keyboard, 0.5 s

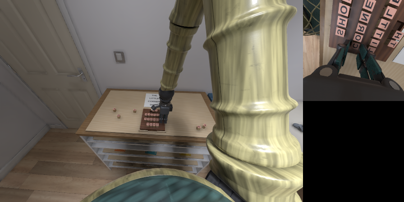R 81 564 453, -1 100 -1, 6 1 100, 30. Head -22 41. Camera 620, 0 66 75, 100 0 0

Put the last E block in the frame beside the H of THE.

> d40 r35 w1 q15
